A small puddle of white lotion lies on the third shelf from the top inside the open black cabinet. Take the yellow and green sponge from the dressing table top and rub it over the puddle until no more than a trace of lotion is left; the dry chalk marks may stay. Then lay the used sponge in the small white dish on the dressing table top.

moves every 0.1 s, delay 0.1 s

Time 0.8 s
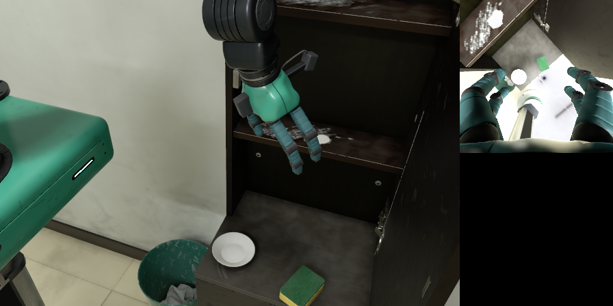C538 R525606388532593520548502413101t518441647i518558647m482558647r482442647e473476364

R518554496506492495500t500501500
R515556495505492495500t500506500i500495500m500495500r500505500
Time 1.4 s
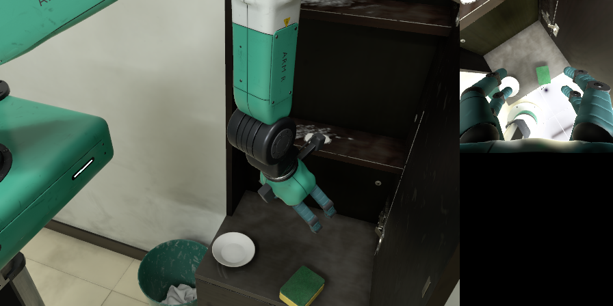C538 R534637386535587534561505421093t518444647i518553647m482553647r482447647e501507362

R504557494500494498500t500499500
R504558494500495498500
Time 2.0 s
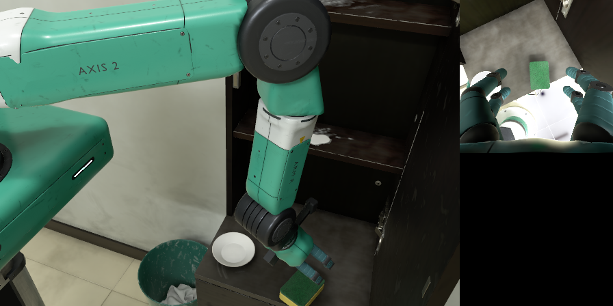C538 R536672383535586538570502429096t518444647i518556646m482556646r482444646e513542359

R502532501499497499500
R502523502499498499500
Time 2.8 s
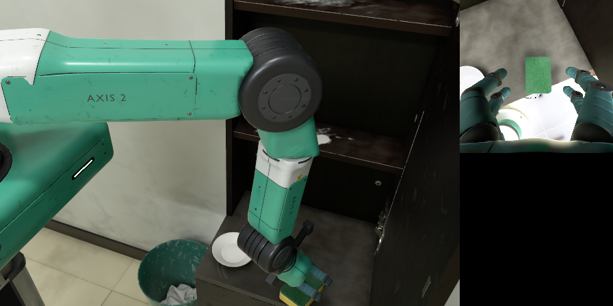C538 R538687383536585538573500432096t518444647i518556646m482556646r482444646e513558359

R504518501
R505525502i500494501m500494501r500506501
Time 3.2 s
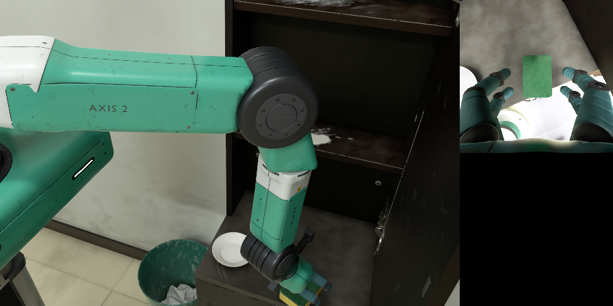C538 R539695384535585538573500432083t518451647i518550647m482550647r482450647e513564359

R504521504t500501500
R503515503t500499500i500497500m500497500r500503500
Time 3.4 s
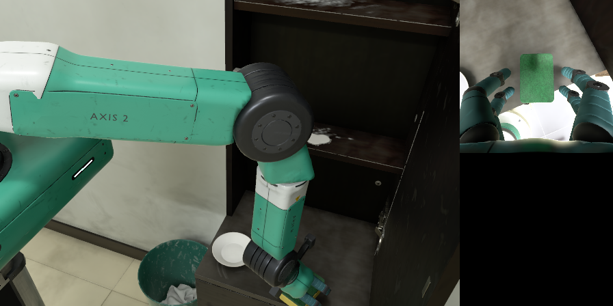C538 R540700385535585538573500432082t518451647i518548647m482548647r482452647e512570359

R502511502t500505500i500491500m500491500r500509500
Rt500501500i500501500m500501500r500499500
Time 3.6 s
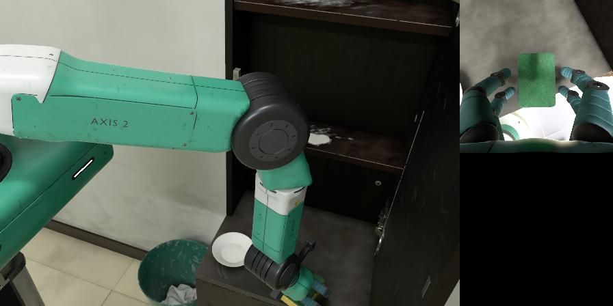C538 R541703385535585538573500432080t518451647i518547647m482547647r482453647e511574359

hold
Ri500505500m500505500r500495500
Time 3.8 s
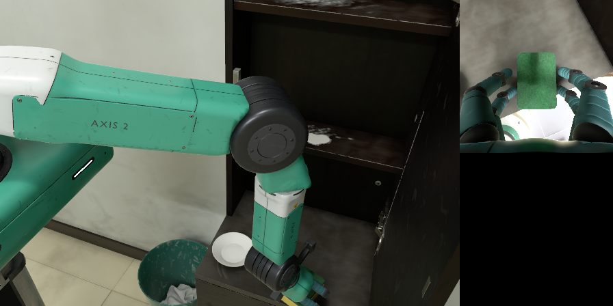C538 R541704385536585538573500432076t518453647i518545647m482545647r482455647e511575360

hold
R500500500
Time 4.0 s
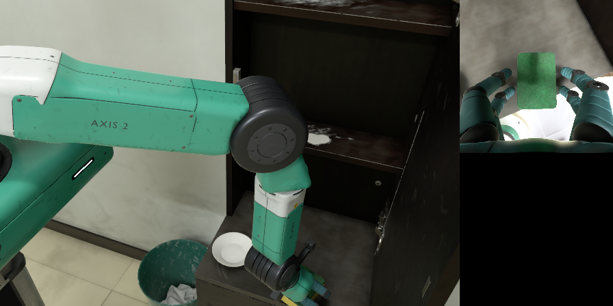C538 R541704385536585538573500432080t518452647i518548647m482548647r482452647e511575360

Rt500512500i500488500m500488500r500512500
hold
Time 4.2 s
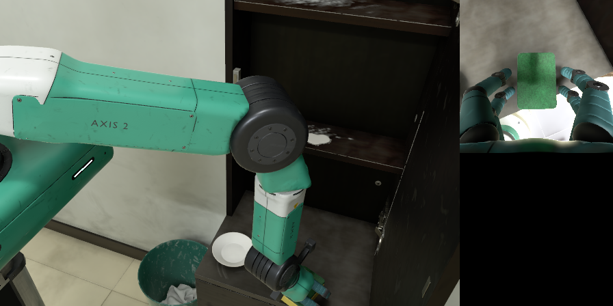C538 R541704385536585538573500432080t518452647i518548647m482548647r482452647e511575360

Rt500511500i500488500m500488500r500512500
Rt500502500i500497500m500496500r500504500
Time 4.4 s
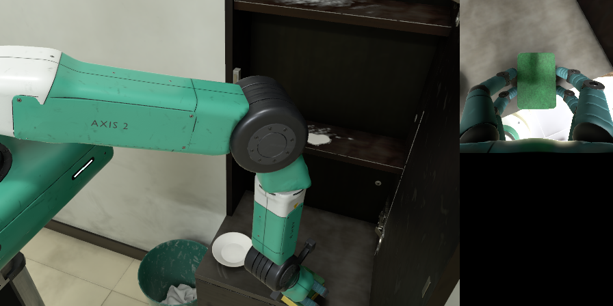C538 R541704385536585538573500432061t518462647i518538647m482539647r482461647e511575360

Rt500506499i500491499m500491499r500509499
Rt500507498i500490498m500490498r500510498
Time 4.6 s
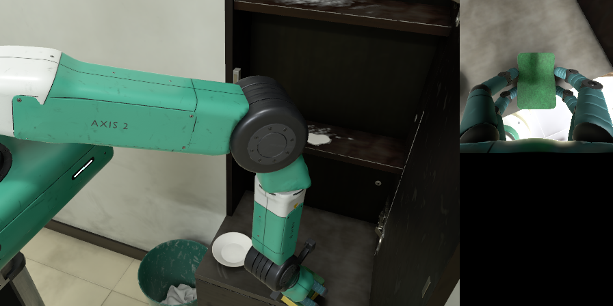C538 R541704385536585538573500432058t518463647i518537647m482538647r482462647e511575360

Rt500507499m500490499
Rt500506500i500492499m500490499r500510499
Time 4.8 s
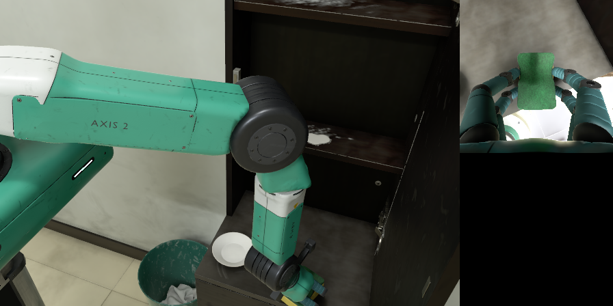C538 R541704385536585538573500432049t518467646i518532646m482534646r482466646e511575360

Rt500505500i500493499m500491499
Rt500505499i500493499m500491498r500510499
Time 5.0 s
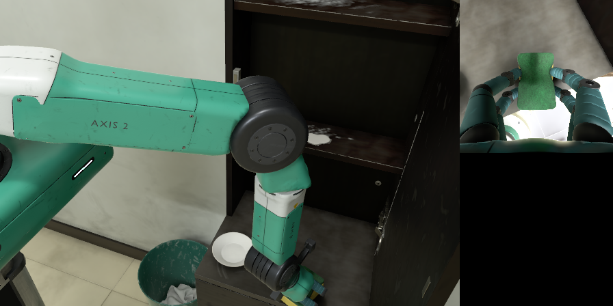C538 R541704385536585538573500432045t518469646i518530646m482532646r482468646e511575360

Rt500504499i500495500m500492499r500508499
R500499499t500502499i500497500m500495499r500505499
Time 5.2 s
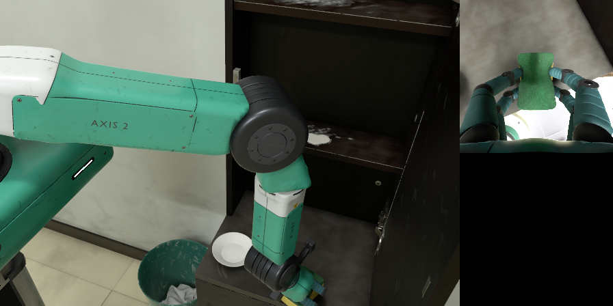C538 R541704385536585538573500432042t518471646i518528646m482531646r482469646e511575360

R499490498t500501501i500499501m500496500
R499479497500501501500t500501500i500499500m500497500r500503500
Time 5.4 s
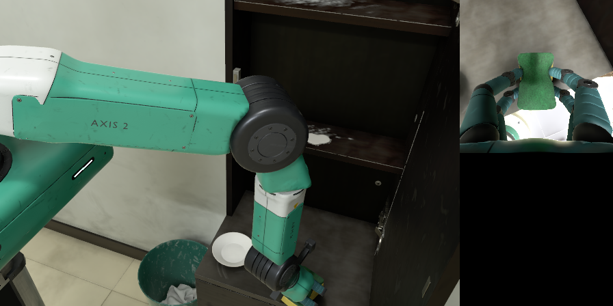C538 R541703385536585538573500432042t518471646i518528646m482531646r482469646e511575359

R500463501500502501500t500501500i500499500
R501453505501503500500r500503500
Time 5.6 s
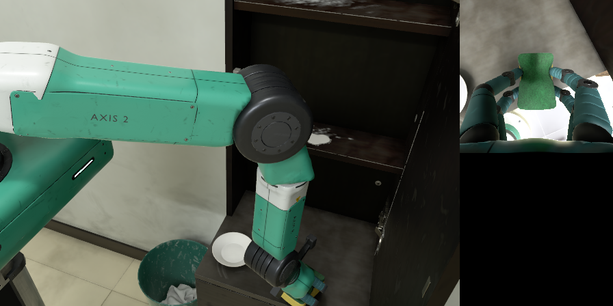C538 R541698384535586538573500431044t518470646i518530647m482532647r482468647e512571359

R503446511501503499500i500499500m500496500
R504446515501503500500
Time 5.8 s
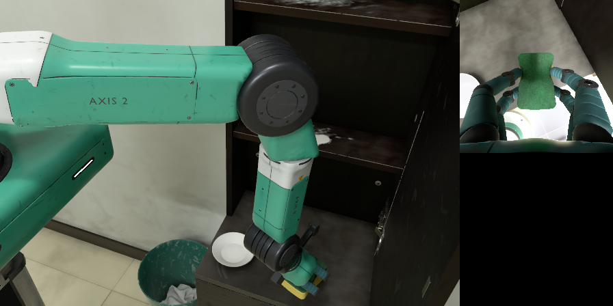C538 R541688386537585538571500430045t518470646i518530647m482532647r482467647e513561361

R505444518501503500500t500501500m500497499
R504445518501503499500
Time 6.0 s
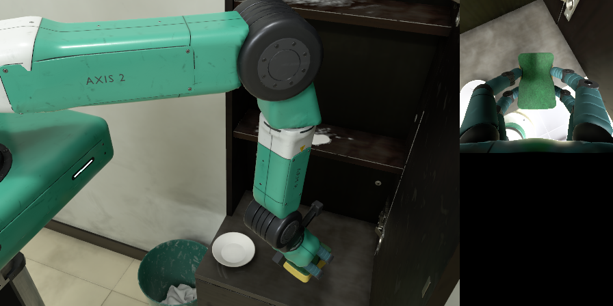C538 R542676389538585537570501428046t518470646i518531647m482533647r482467647e512550363

R503444518
R502446518500503499500
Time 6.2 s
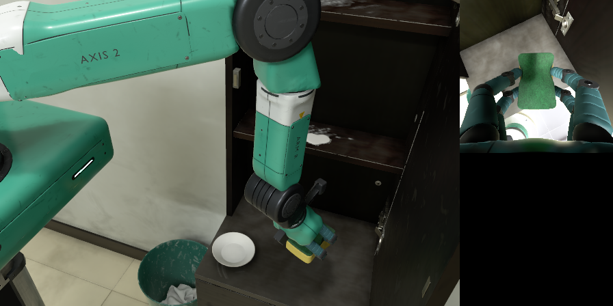C538 R543665393539584537568500427046t518469647i518531647m482533647r482467647e511539366

R502446519500503499500
R502446521500503498500
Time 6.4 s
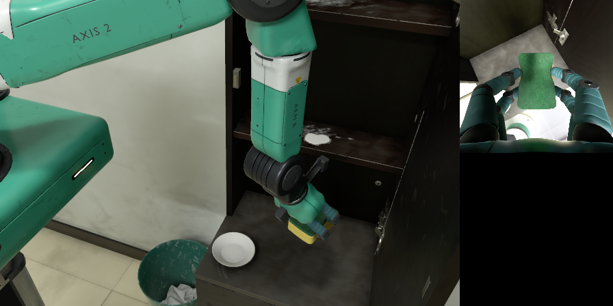C538 R543654396541584536566500425046t518469647i518531647m482534647r482467647e508529369

R502447524500503498500
R502450528500504499500
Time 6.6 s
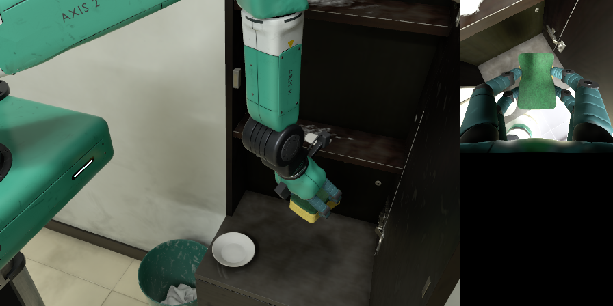C538 R544643401543583535565499424046t518469647i518531647m482534647r482467647e503519372

R504455536500504499500
R506463542500503499500
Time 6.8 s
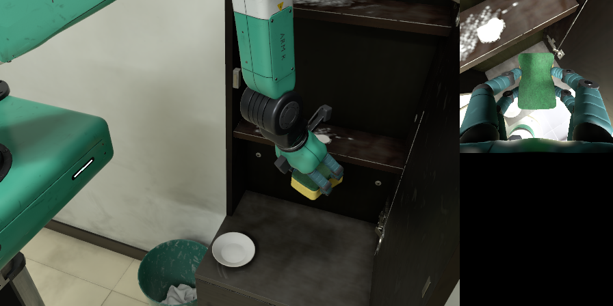C538 R544633407544583534563499422046t518469647i518531647m482534647r482467647e498510375

R507475548
R508486550500501500500
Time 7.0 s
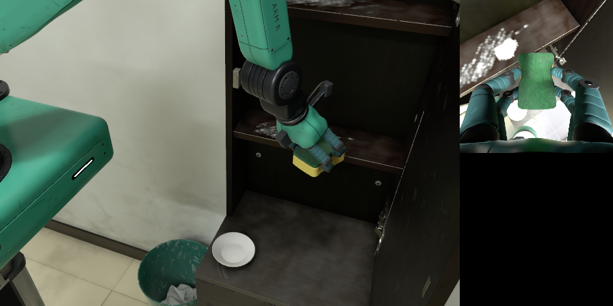C538 R545627413545583533561498421046t518469647i518531647m482534647r482467647e493505379

R508499547500501501500
R508507541501501502500
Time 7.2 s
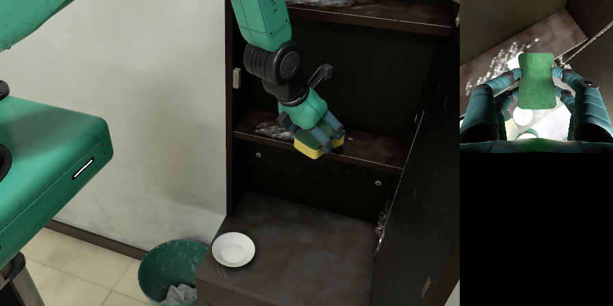C538 R547623426545583533561498421046t518469647i518531647m482534647r482467647e489504385

R507513531
R506514523500500502500
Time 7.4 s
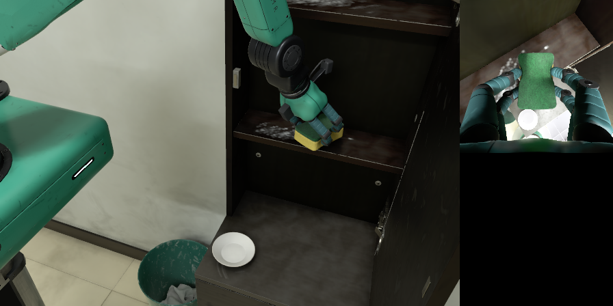C538 R549626434544583533560500420046t518469647i518531647m482534647r482467647e489508389

R503514514
R502512507
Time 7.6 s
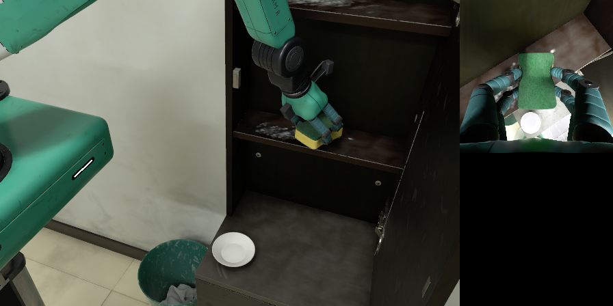C538 R550629438543584533560500420046t518469647i518531647m482534647r482467647e489512392

hold
R501502500
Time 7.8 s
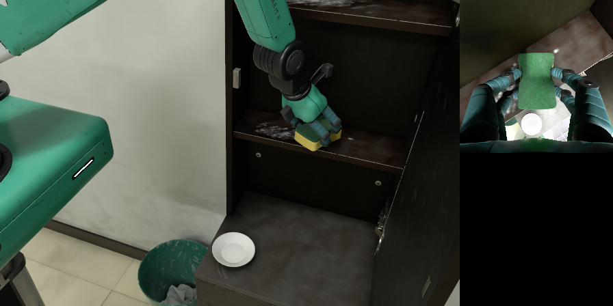C538 R550631439543584533560500420046t518469647i518531647m482534647r482467647e490514393

hold
hold
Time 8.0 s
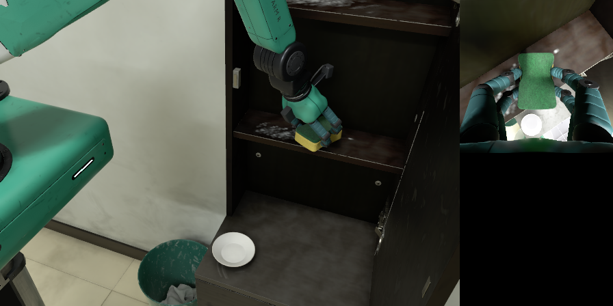C538 R550631439543584533560500420046t518469647i518531647m482534647r482467647e490515393

hold
hold
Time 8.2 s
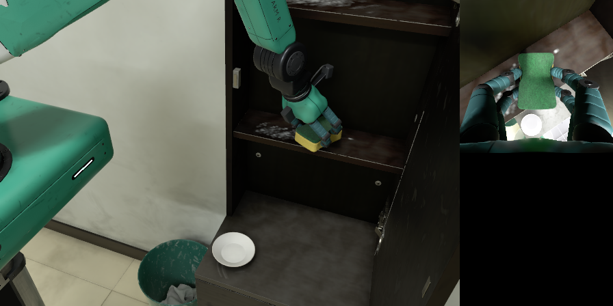C538 R550631439543584533560500420046t518469647i518531647m482534647r482467647e490515393

hold
hold
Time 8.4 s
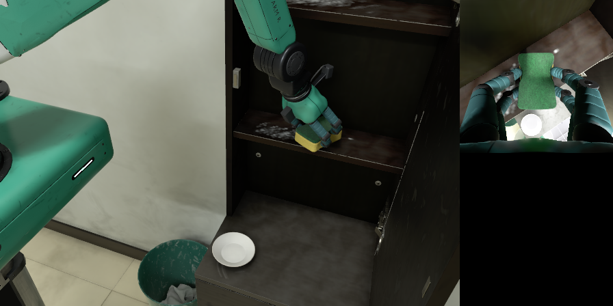C538 R550631439543584533560500420046t518469647i518531647m482534647r482467647e490515393

R497500498
R494501496
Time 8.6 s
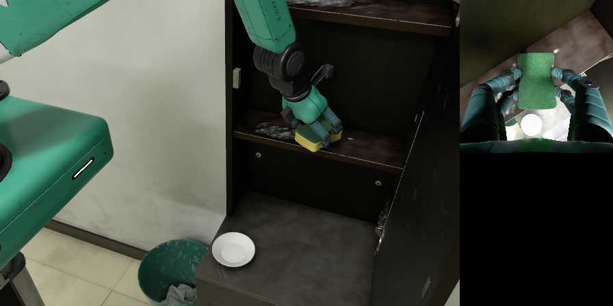C538 R550631439543584533560500420046t518469647i518531647m482534647r482467647e490515393

R494501496
hold
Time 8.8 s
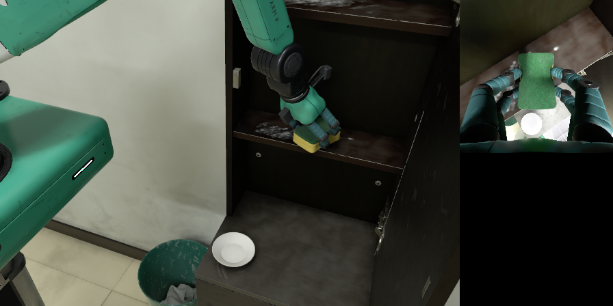C538 R549631438543584533560500420046t518469647i518531647m482534647r482467647e490514393

R501500501
R504501503
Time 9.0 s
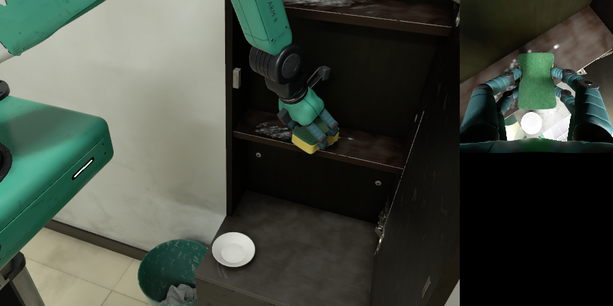C538 R548631437543584533560500420046t518469647i518531647m482534647r482467647e490514393

R507501505
R509501507
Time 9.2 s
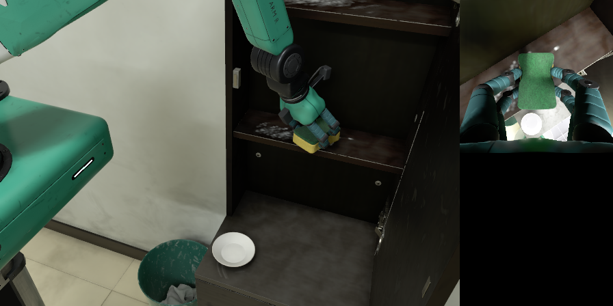C538 R549632438543584533560500420046t518469647i518531647m482534647r482467647e490514393

R509501506
R506501504500501500500
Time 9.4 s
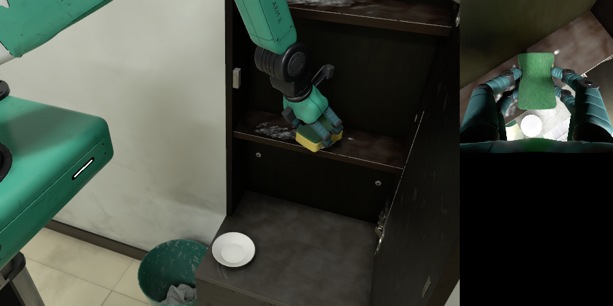C538 R551632440543584533560500420046t518469647i518531647m482534647r482467647e490516394

R501501500
R496501498
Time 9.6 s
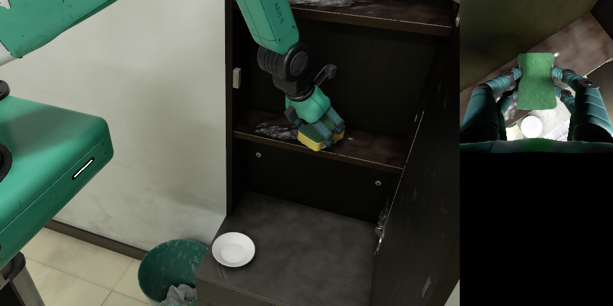C538 R552632440543584532560500420046t518469647i518531647m482534647r482467647e490517394

R491501493
R487501490
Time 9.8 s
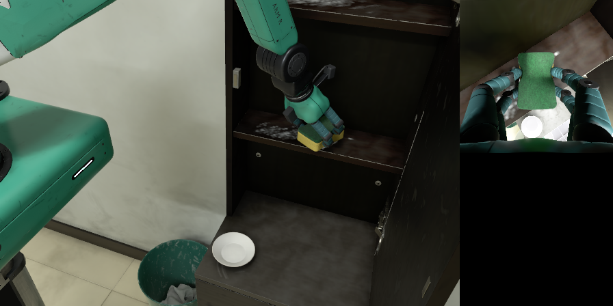C538 R551632440543584532560500420046t518469647i518531647m482534647r482467647e490516394

R487501490
R489501492
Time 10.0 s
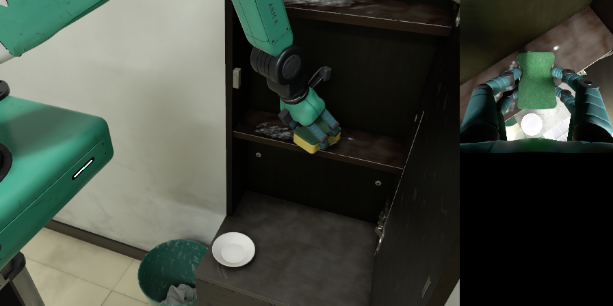C538 R548632437543584532560500420046t518469647i518531647m482534647r482467647e490515394

R496501497
R502501502
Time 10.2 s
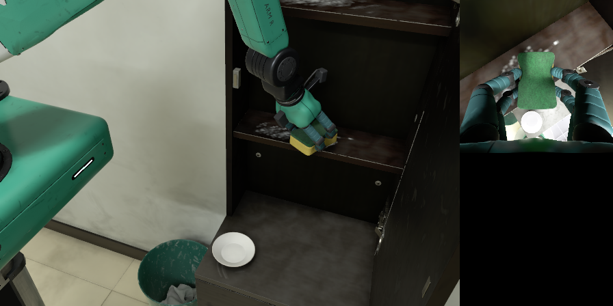C538 R546632436543584532560500420046t518469647i518531647m482534647r482467647e489514393

R510501507
R515500511r500503500
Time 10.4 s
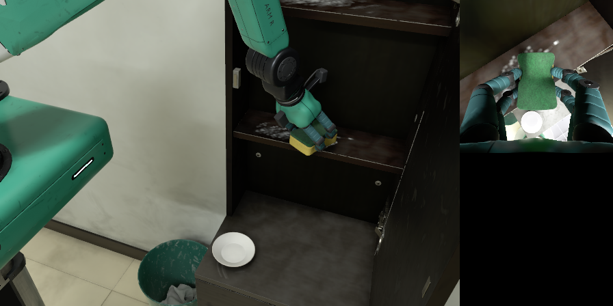C538 R547632437543584532560500420047t518469647i518531647m482533647r482467647e489514393

R517501512
R514501511
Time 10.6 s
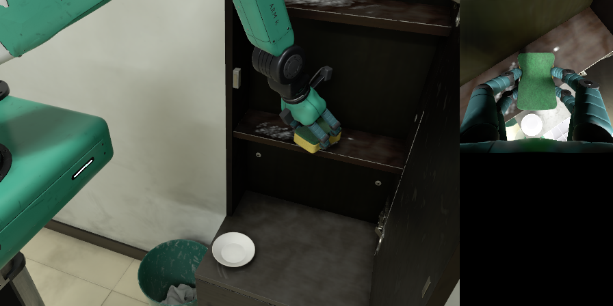C538 R550632439543584532560500420047t518469647i518531647m482533647r482467647e490515394

Rm500496500r500504499
R501500501
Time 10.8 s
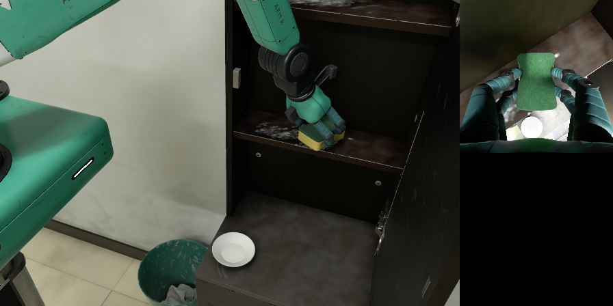C538 R552632441543584532560500420047t518469647i518531647m482533647r482467647e491517394

R493500495
R489499491
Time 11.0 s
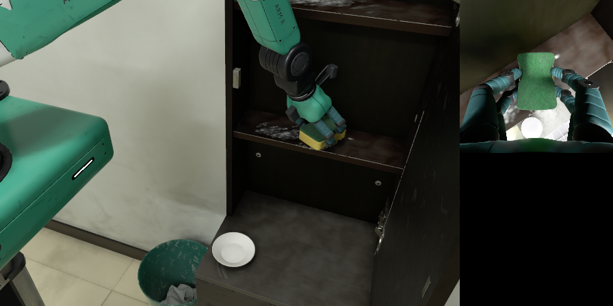C538 R553632441543584532560500420047t518469647i518531647m482534647r482467647e491518394

R491496492
R499492494
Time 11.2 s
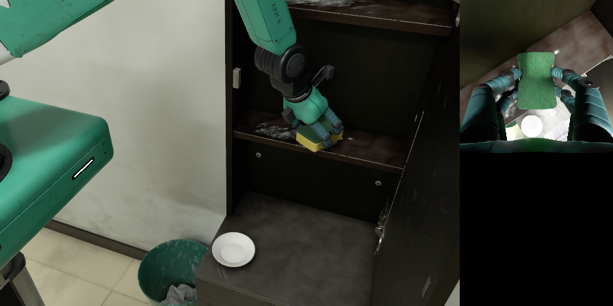C538 R550632439543584532560500420047t518469647i518531647m482534647r482467647e490516394

R507493494500501500500
R512496492500502500500
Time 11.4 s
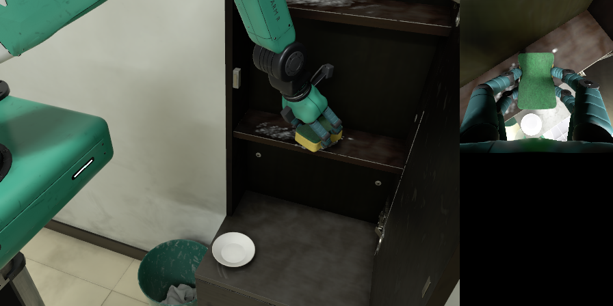C538 R550630438543584532560500420047t518469647i518531647m482534647r482467647e490514393

R512501492500503500500
R510505493
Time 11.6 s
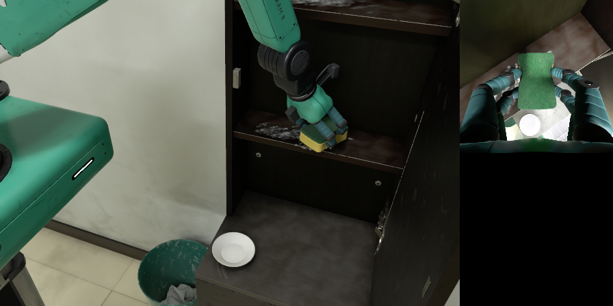C538 R553630436544584532558500419047t518469647i518531647m482534647r482467647e491514392

R503506493
R496504493500501500500
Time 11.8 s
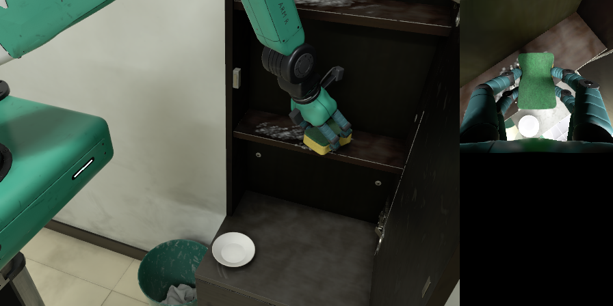C538 R555631435544584531557500418047t518469647i518531647m482534647r482467647e492515391

R494502495
R497502499
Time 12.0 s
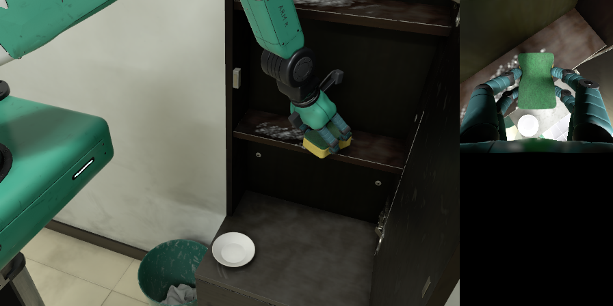C538 R554631433545584531557500418047t518469647i518531647m482534647r482467647e492515391

R503502503
R508502506
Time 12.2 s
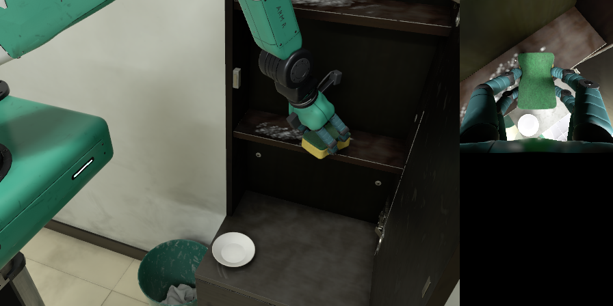C538 R553632433545584531557500417047t518469647i518531647m482534647r482467647e492515391

R511502508
R511501508
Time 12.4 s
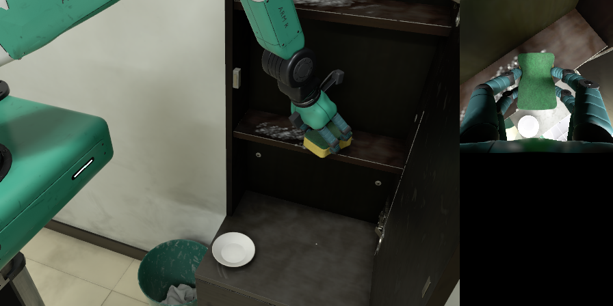C538 R555632435545584531557500418047t518469647i518531647m482534647r482467647e492516391

R508501505
R503501502
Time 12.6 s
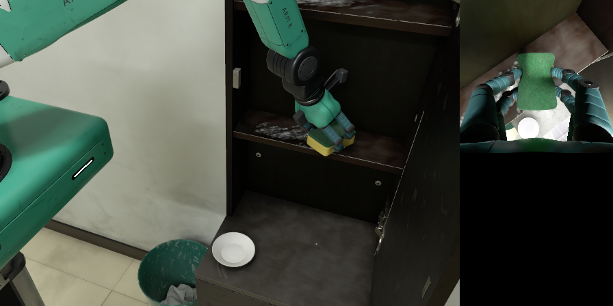C538 R557632436545584531557500418047t518469647i518531647m482534647r482467647e493518391

R496501497
R491500493
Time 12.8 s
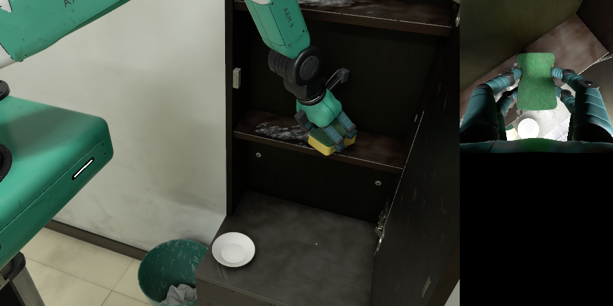C538 R558632436545584531557500418047t518469647i518531647m482534647r482467647e493518392

R487501491
R487501490
